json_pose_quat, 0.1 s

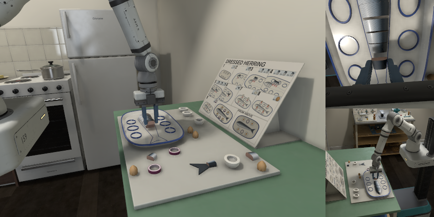R 510 213 56, 1 0 -100, 100 -3 1, 32. Camera 350 -506 327, 27 92 -29, 95 -29 -4
{"arm": {"position": [0.510, 0.213, 0.056], "rotation": [0.002, 0.718, 0.696, 0.003], "gripper": 0.032}}

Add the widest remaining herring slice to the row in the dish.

{"arm": {"position": [0.511, 0.214, 0.041]}}
